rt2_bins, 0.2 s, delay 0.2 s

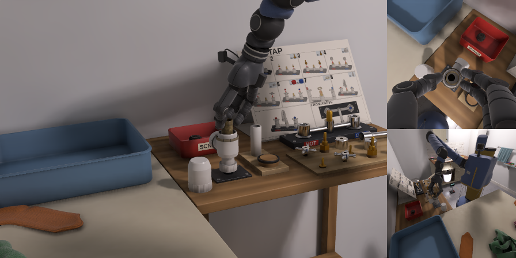R 815 -12 156, 41 12 -91, 28 -96 0, 40, tips 0 -31 176, 15 31 178, -15 31 178. Base. Camera -66 778 513, 75 -58 -31, -62 -78 -5

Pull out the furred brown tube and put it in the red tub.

0 128 128 128 128 128 128 229 128 133 128 128 123 128 128 123 128 128 128 128
